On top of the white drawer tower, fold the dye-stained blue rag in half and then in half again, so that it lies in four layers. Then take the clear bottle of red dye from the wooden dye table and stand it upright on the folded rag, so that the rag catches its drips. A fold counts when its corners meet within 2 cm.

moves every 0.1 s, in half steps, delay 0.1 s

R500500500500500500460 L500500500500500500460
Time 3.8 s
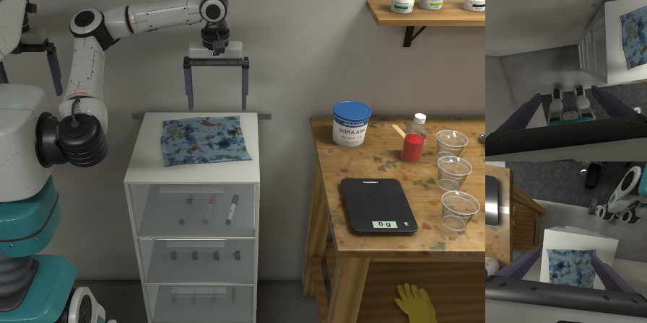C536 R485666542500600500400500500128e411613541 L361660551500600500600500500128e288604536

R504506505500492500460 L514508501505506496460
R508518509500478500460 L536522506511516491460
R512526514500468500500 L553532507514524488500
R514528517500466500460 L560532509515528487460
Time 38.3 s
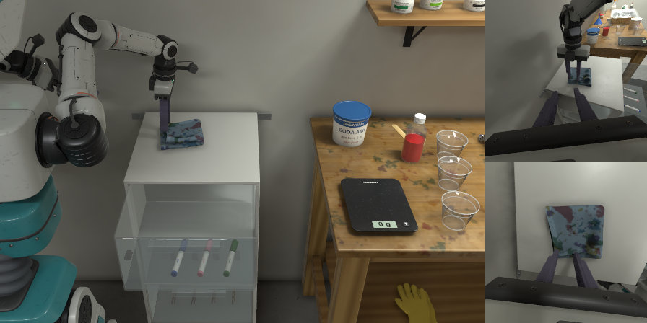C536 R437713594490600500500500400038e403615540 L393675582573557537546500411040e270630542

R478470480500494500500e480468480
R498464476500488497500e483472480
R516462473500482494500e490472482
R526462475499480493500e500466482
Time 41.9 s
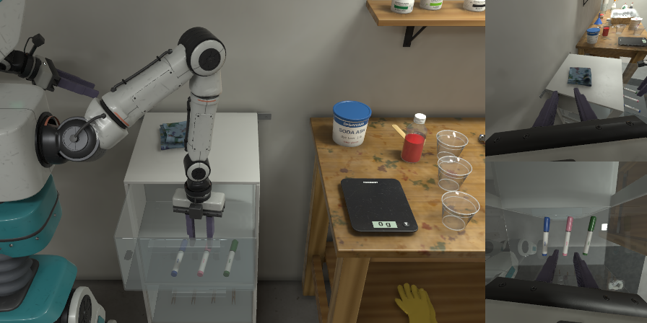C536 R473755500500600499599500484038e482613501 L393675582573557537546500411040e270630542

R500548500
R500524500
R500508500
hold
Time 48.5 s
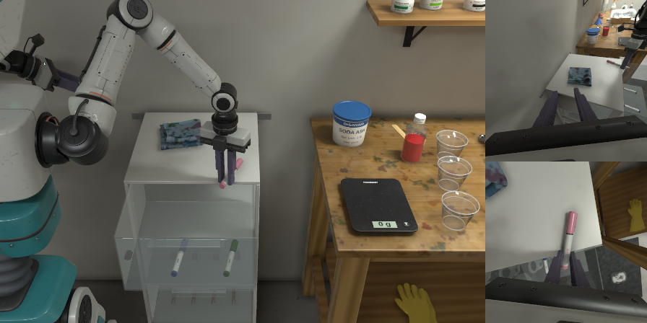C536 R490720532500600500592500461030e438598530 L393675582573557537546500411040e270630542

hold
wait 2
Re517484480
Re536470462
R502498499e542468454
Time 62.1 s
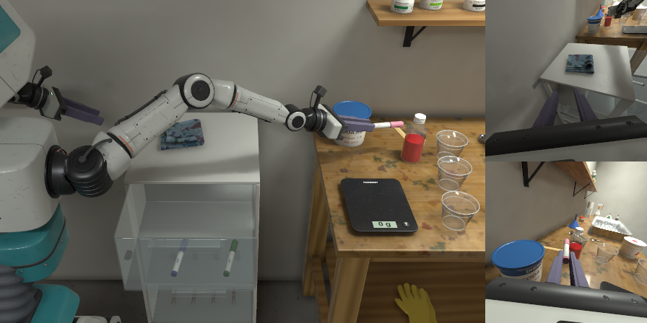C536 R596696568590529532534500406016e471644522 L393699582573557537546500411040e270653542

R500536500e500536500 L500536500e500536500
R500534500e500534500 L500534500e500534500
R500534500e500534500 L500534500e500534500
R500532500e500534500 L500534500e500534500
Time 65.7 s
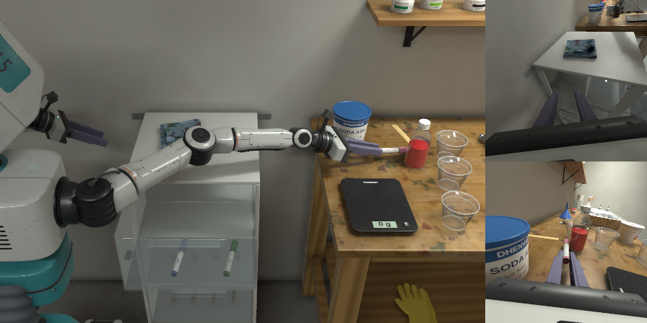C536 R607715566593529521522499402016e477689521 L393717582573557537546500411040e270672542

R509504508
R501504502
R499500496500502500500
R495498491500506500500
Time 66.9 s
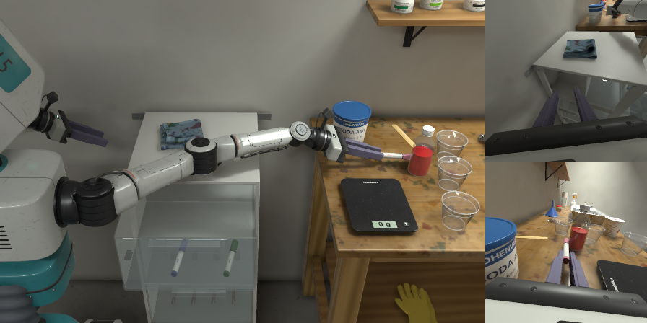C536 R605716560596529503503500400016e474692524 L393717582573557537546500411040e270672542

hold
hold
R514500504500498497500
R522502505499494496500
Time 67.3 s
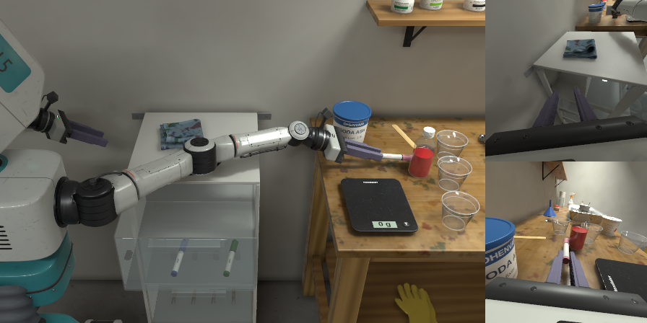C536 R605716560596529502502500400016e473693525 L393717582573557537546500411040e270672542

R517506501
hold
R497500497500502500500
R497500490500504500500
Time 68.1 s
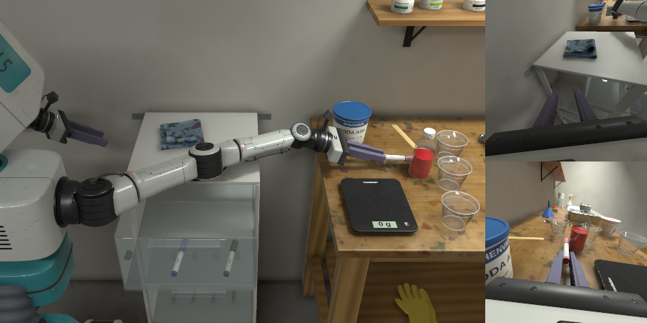C536 R607716558596528499499500400016e477694521 L393717582573557537546500411040e270672542

R502500490500504500500e509496489
R515500493500494500500
R510500499
R503500500
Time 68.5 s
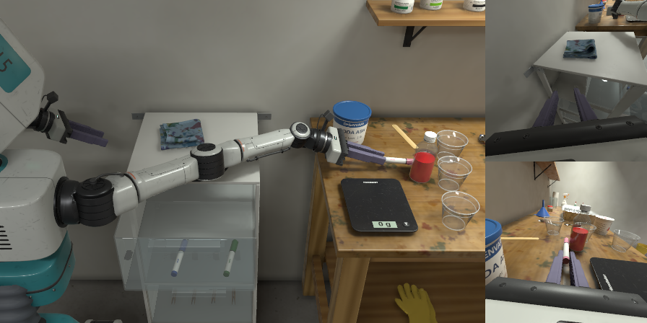C536 R607716555596528496495500400016e479693518 L393717582573557537546500411040e270672542

R497500497
R495500491500504500500
R491500486500510500500
R490498482500512500500
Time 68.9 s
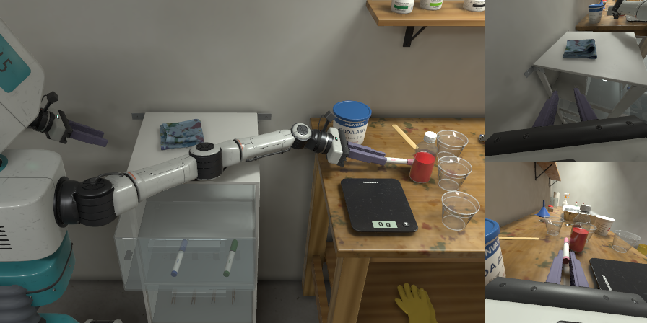C536 R607716555596528495494500400016e477693520 L393717582573557537546500411040e270672542

R489498483500512500500
R487500485500514500500
R491500489499512498500
hold
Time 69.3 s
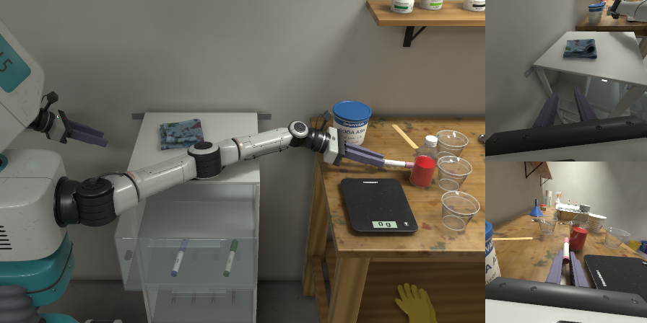C536 R605716552595528487487500401016e477693520 L393717582573557537546500411040e270672542

hold
hold
R509492498500496503500e494496505
R518486493501492504500e497488505
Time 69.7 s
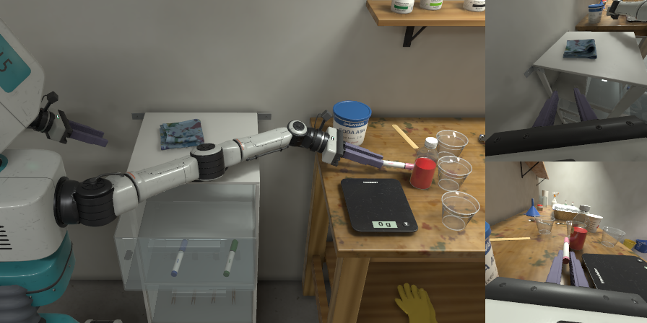C536 R604716551595527485484500401016e479693518 L393717582573557537546500411040e270672542

R517484496501492504500e503486495
R513486497501494504500e505486490
R509494498
hold
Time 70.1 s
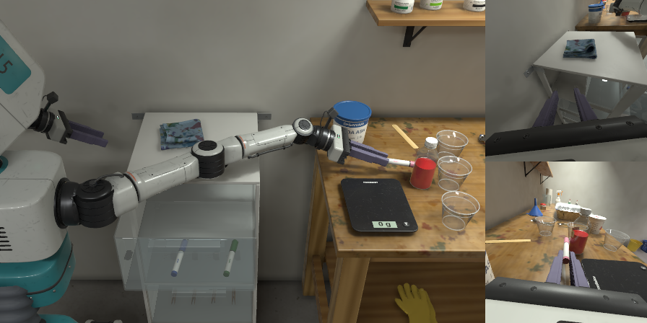C536 R608713550595531490489500401016e480690517 L393717582573557537546500411040e270673541

R498502494
R492500491500504500500
R487500485500510500500
R486500478500516500500
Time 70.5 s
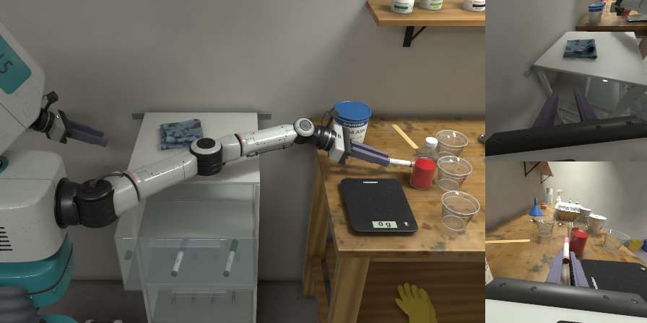C536 R607713549594531489489500401016e477690520 L393717582573557537546500411040e270673541

R485500479500518500500
R486500483500516500500
R501500486500506500500
R515500490500496500500
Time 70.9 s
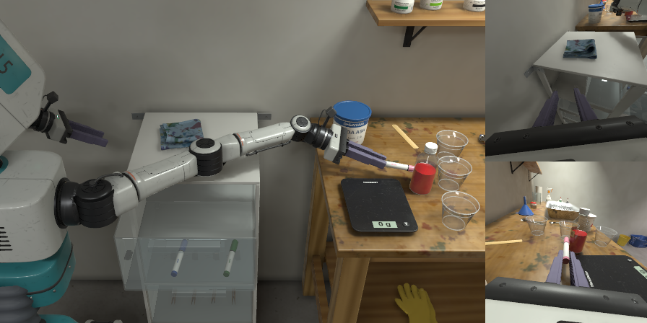C536 R604713545593531479478500402016e478690520 L393717582573557537546500411040e270673541

R515500496
hold
R497500497
R492498491500504500500
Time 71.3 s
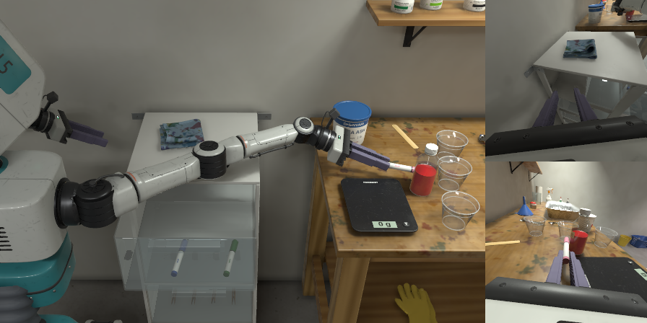C536 R607713544593531481480500402016e480690517 L393717582573557537546500411040e270673541

R486498486499510498500
R483500480499514498500
R482500481500514500500
R484500485498514501500
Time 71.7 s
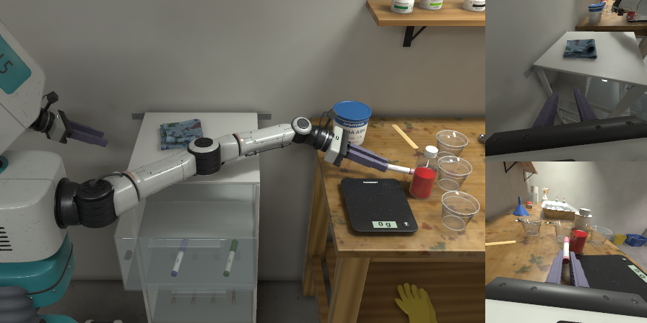C536 R604713541592530476475500403016e476691522 L393717582573557537546500411040e270673541

R491500489500510500500
R498500494500504500500
hold
hold
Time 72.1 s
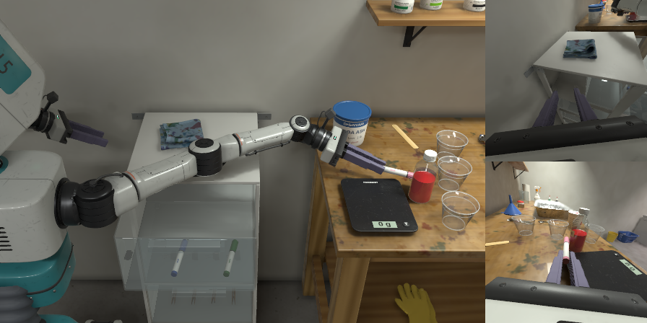C536 R602713539590531470468500405016e477691521 L393717582573557537546500411040e270673541

R487476506
R473450515500498500500
R459432532500490500500
R454430539500482500500
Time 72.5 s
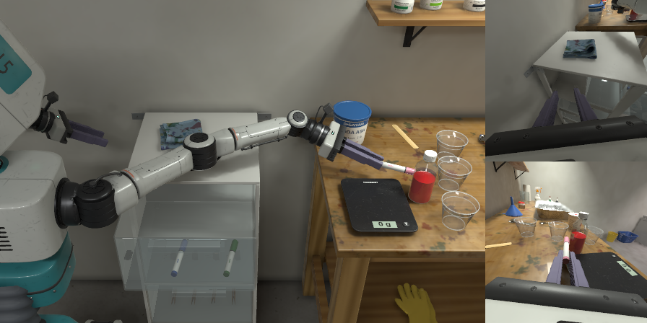C536 R598706542591531471470500405016e467685530 L393717582573557537546500411040e270673541

R447430545500476500500
R444432548498470501500
R443438551498466501500
R442446549498466501500
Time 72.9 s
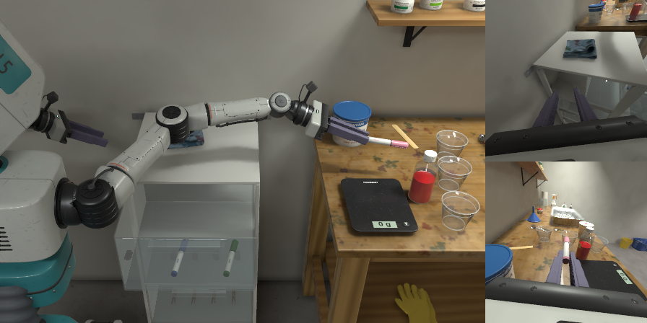C536 R588693551594532488487500401016e453673538 L393717582573557537546500411040e270673542

R438456545498466501500
R436466541500466503500
R430478538500466503500
R428486535497464503500
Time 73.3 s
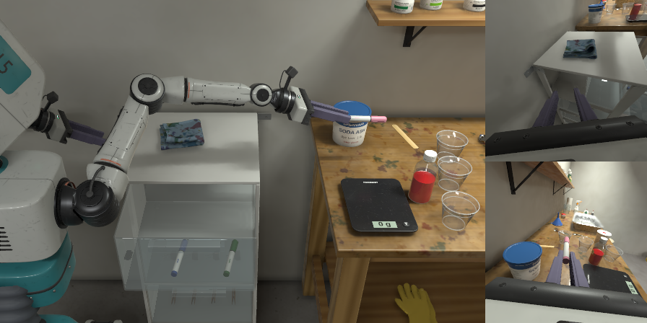C536 R575683561594532512513499401016e439649534 L393717582573557537545500411040e270673541

R425496532497464503500
R421502530500464503500
R417506529500464503500
R417510526498464504500
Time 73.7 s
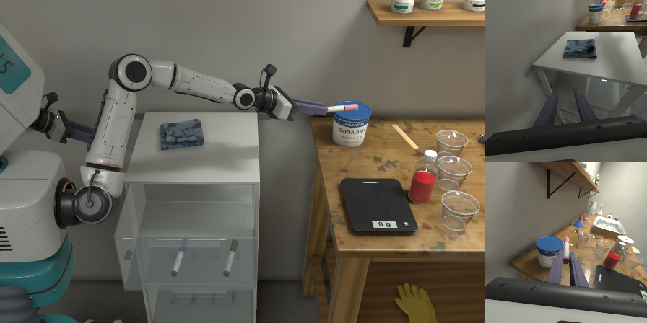C536 R558681568587533536539498408016e436628517 L393717582573557537545500411040e270673541

R416512524498464504500
R416512524501464504500
R413516521501464504500e522478421
R410524521500464503500e515486440
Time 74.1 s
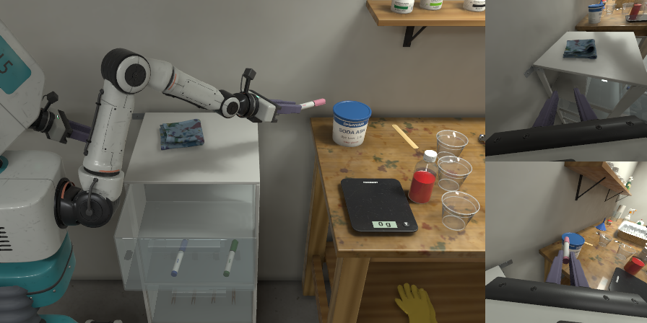C536 R536683574571535561565499424016e440617492 L393717582573557537545500411040e270673541

R409536519497464503500e512492461
R406546516498466504500e504496481
R408556512500468503500e497502505
R413564508498470501500e489506533
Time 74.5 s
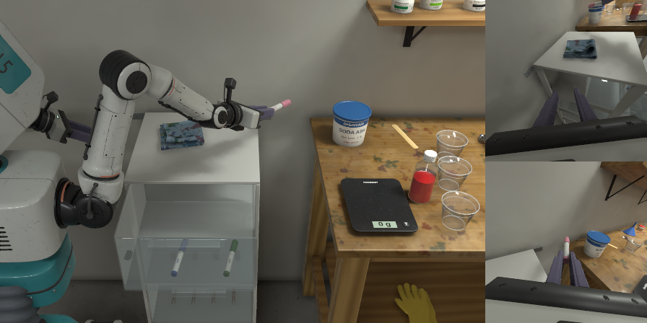C536 R518690578555536575581499441016e441615488 L393717582573557537546500411040e270673541

R420566508498474501500e481510555
R426562505500478503500e476518570
R437552503500482503500e476520565
R453542503498486501500e483520551
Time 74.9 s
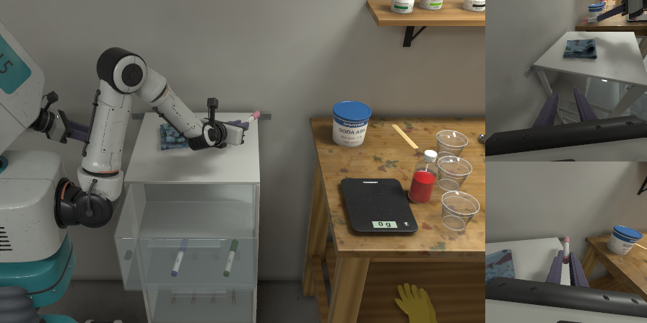C536 R500703579538537585591500459016e436618499 L393717582573557537546500411040e270673541

R473524502500490500500e492514531
R492508499500496500500e499506511
Re501500502
hold
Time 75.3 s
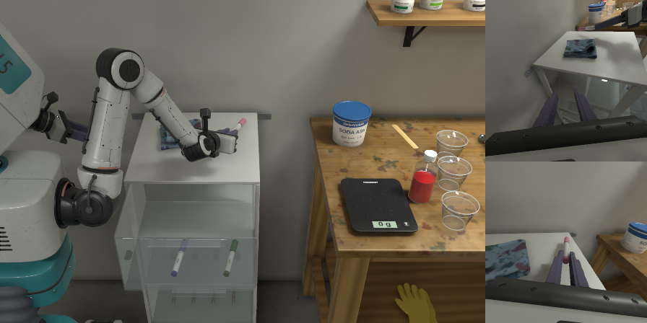C536 R493709580532538587594500466016e434620506 L393717582573557537546500411040e270673542

R501502502
R501512502e496512519
R500526500e492524541
R500530500e498526541
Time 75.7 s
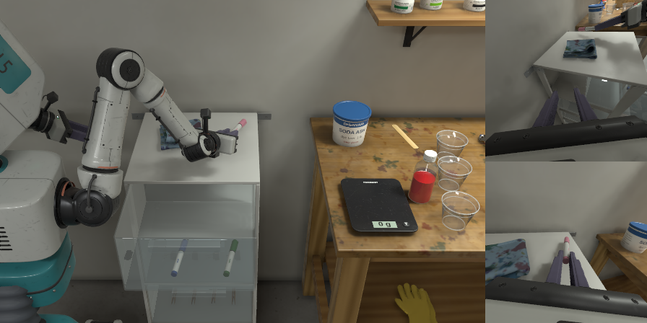C536 R493710580532538587594500465016e434621508 L393717582573557537546500411040e270673542

R500528500
R500522500
R500524500
R500518500
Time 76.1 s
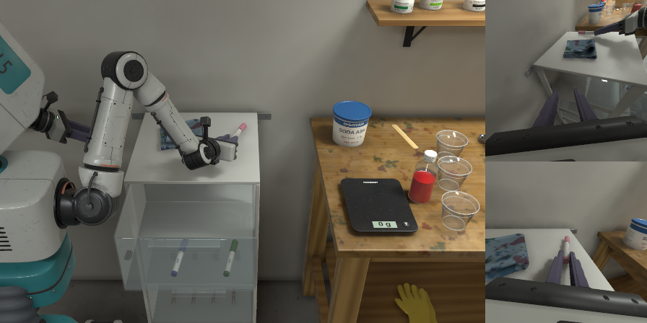C536 R493716580532536588594500466016e435626515 L393717582573557537546500411040e270673541

hold
hold
R502506499496500501522
hold
hold
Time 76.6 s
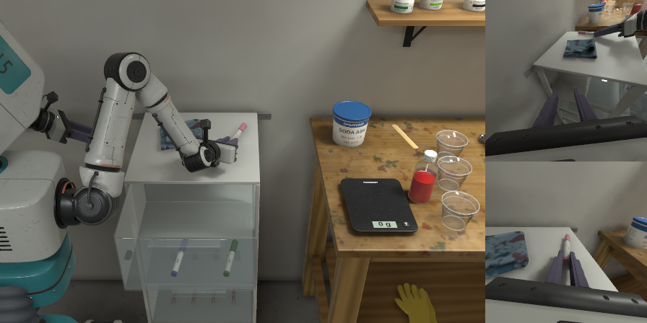C536 R493717580532536588594500466016e435627515 L393717582573557537546500411040e270673541

hold
hold
R500500500
hold
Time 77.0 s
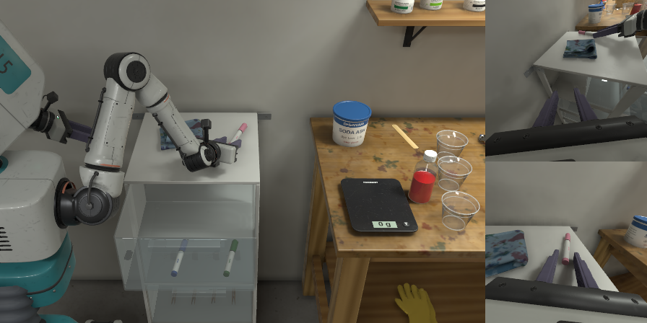C536 R493717580532538587594500465038e435627515 L393717582573557537546500411040e270673541

hold
R500500500498500501500
R498500501490500503500
R498500504481498508500
R498500504473498512500e468480480
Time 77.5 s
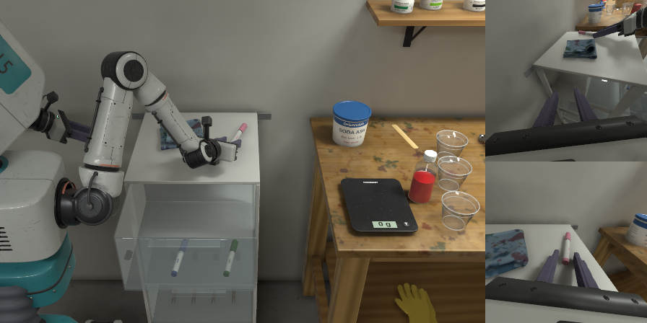C536 R493717580530545584594500466038e433624513 L393717582573557537546500411040e270673541

R500500503468500512500e461484485
R500500503465500511500e471486485
R503500503468500512500e484490490
R505500503468502512500e481502508
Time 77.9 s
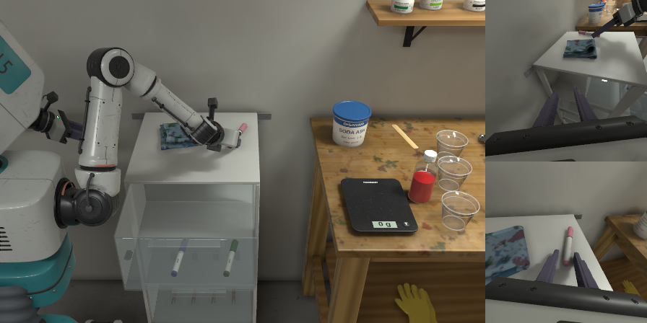C536 R493717581526564572594500467038e428622510 L393717582573557537546500411040e270673541

R504502505468500512500e471516530
R503504503466500513500
R498506501465500514500
R498506501466502513500
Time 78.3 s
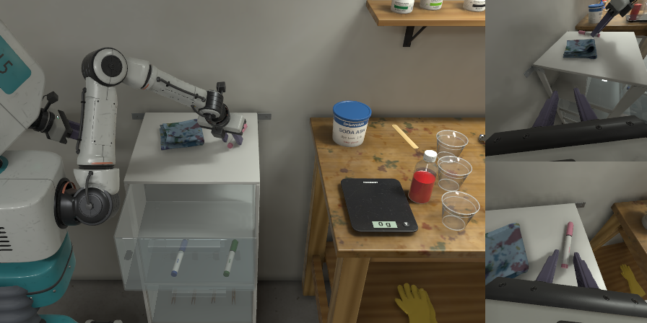C536 R494718582519582554594500467038e422625516 L393717582573557537546500411040e270673541

R498504501466502513500
R501504502466500513500e514540541
R501506502468500512500
R501506502468500512500
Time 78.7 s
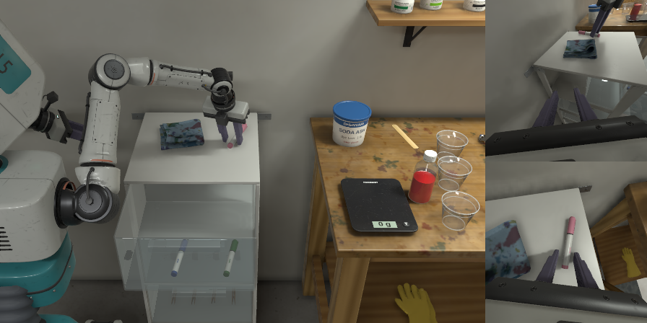C536 R494718582511594531594500466038e421634527 L393717582573557537546500411040e270673541

R500504503468500512500
R503504503471502512500
R501504504475500511500
R500502503481500508500
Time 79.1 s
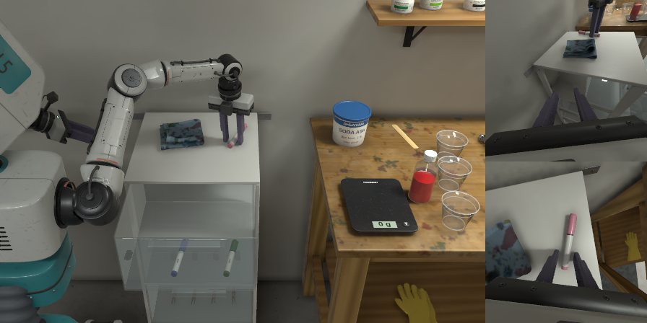C536 R494719583503600508594500465038e429645534 L393717582573557537546500411040e270673541

R500500500488500505500
R500500500
hold
R498500501500500500500
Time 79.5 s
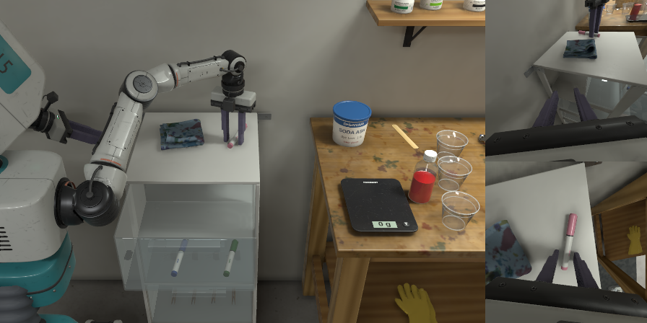C536 R494719583500600500594500466038e435650536 L393717582573557537546500411040e270673541

hold
hold
R500502500500500500492
R500504500
hold
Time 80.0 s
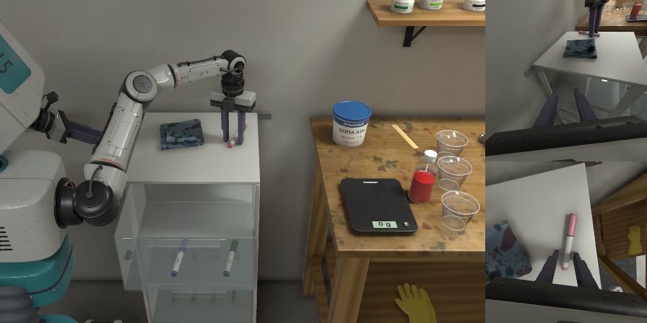C536 R494720583500600500594500465038e435650536 L393717582573557537546500411040e270673542

hold
hold
R500500500500500500492
hold
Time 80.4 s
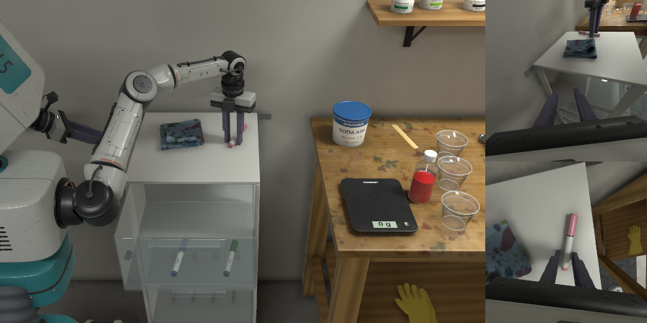C536 R494720583500600500594500466030e435651536 L393717582573557537546500411040e270673542

R500500500500500500492
hold
R500500500500500500493
hold
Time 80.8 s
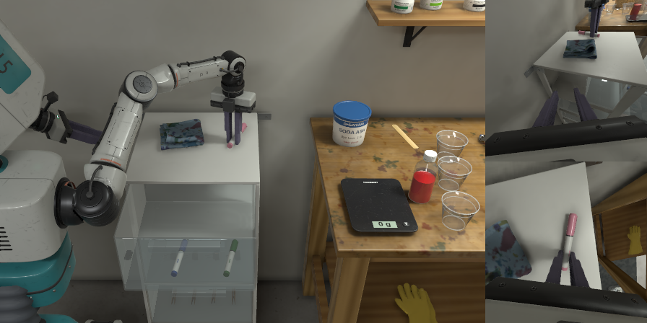C536 R494720583500600500594500466016e435651536 L393717582573557537546500411040e270673542

hold
Re495516510
Re487530519
Re488534520
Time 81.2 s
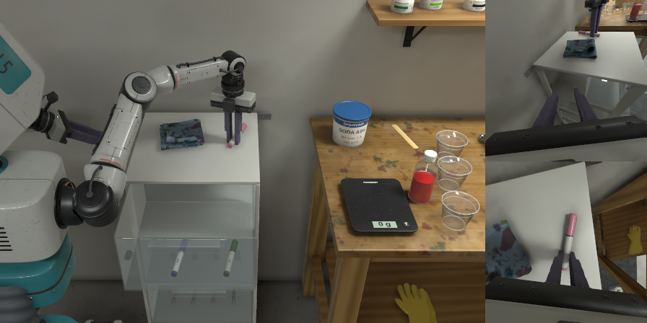C536 R494720583500600500594500465016e434652537 L393717582573557537546500411040e270673541

Re490534519
Re491536518
Re494540518
R500496500e498534513
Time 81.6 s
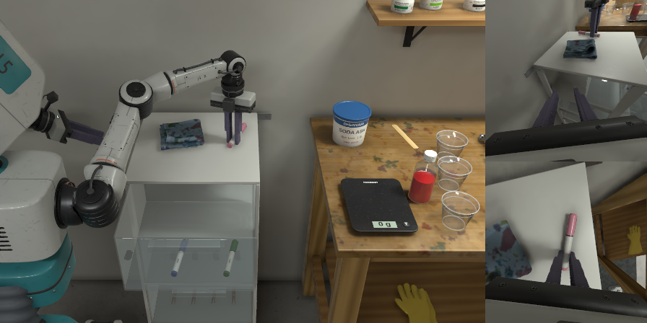C536 R494720583500600500594500466016e432659541 L393717582573557537546500411040e270673541

R499472496e501506502
R496446485
R489432459500498500500
R483436433500496500500
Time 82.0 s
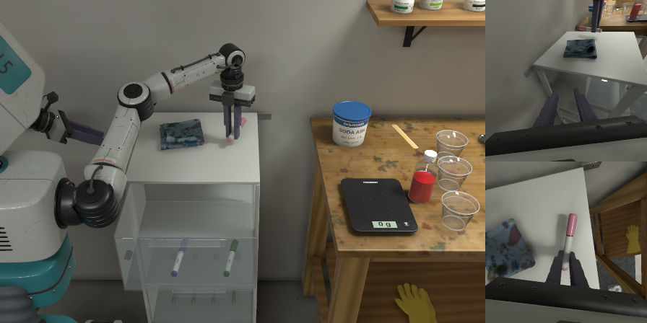C536 R494712580500600500594500466016e431661542 L393717582573557537546500411040e270673541

R476456413500494500500
R474480399498494501500e438474492
R472494393497492503500e441476489
R471498391496492501500e450482490
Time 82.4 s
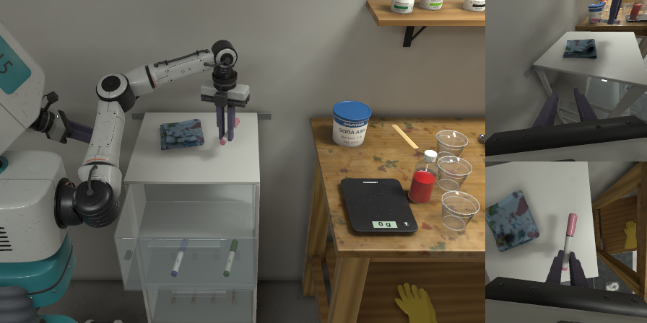C536 R489704561500600501595500470016e420655540 L393717582573557537545500411040e270673541

R474500391497492500500e454484489
R474500391497492500500e463482487
R472500390497492500500e470480486
R472500390497494500500e476478484
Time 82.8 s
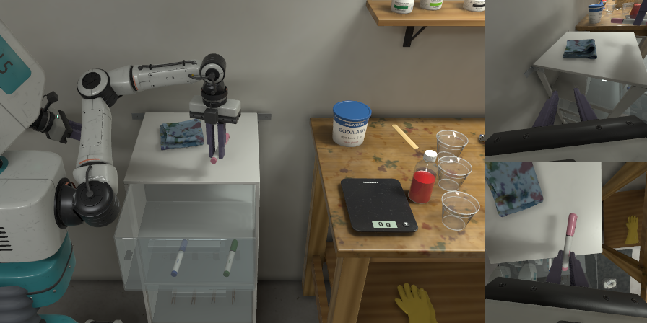C536 R482704534500600501597500476016e408649537 L393717582573557537545500411040e270673542

R474500391496494501500e484480484
R474502391497492503500e492486488
R475510393498492501500e497486490
R474526399497494500500e499484490
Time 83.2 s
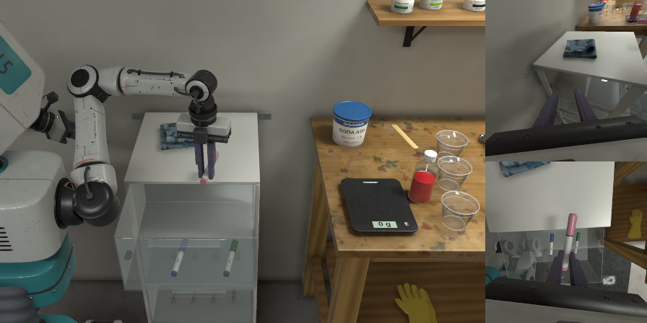C536 R477704514500600501598500481016e405646534 L393717582573558537545500411040e270673541

R481558422496494501500e506496500
R490586448e515512511
R495604473497498500500e520526520
R497608490e522534526
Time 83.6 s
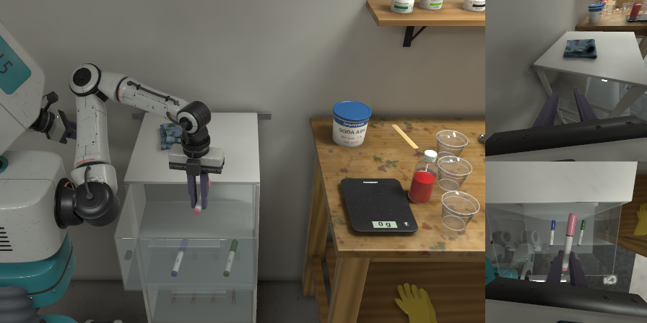C536 R473718500499600500599501484016e407645534 L393717582573558537546500411040e270673541

R500610497e528538526
R502610499e533538524
R500608500e537540521
R500604500e538544520
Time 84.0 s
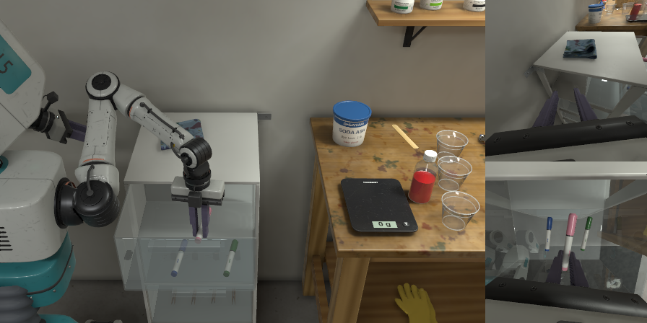C536 R473743499500600500599500485016e413653540 L393717582573557537546500411040e270673541

R500596500e537546519
R500586500e537546516
R500572500e532540513
R501560502e523534509
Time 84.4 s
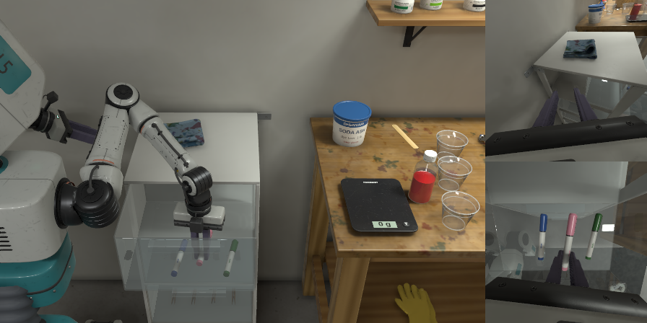C536 R473763499500600500599500485016e421663544 L393717582573557537546500411040e270673541

R501548502
R500536500
R500520500
hold
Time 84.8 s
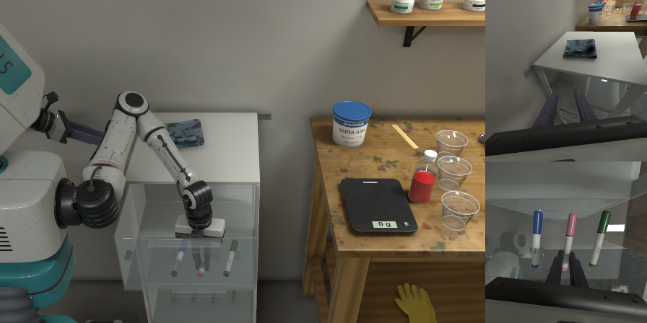C536 R473773499500600500599500485016e426670545 L393717582573557537546500411040e270673541

hold
hold
R500500500500500500522
hold
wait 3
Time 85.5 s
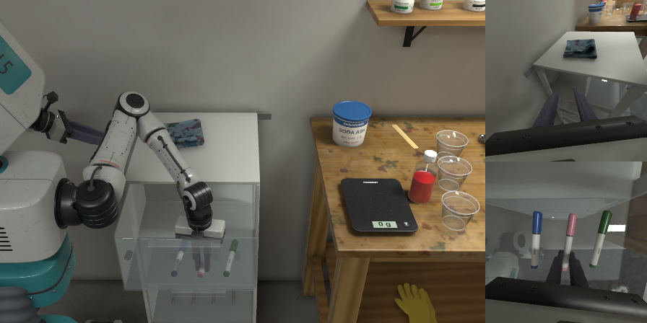C536 R473773499500600500599500485021e426670545 L393717582573557537546500411040e270673541

hold
hold
hold
R500484500
R500456500500498500500
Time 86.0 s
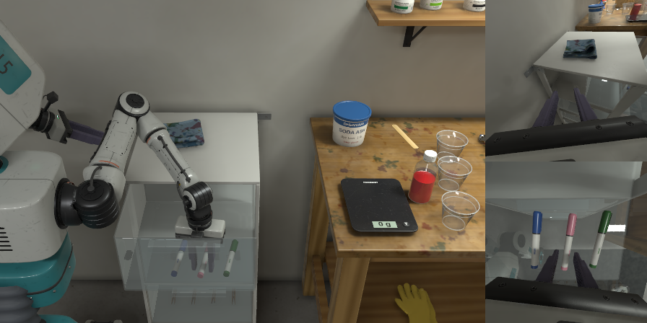C536 R473772499500600500599500485038e426669545 L393717582573557537546500411040e270673541

R499428498
R499410498500496500500
R499402498500496500500
R499400498498496501500
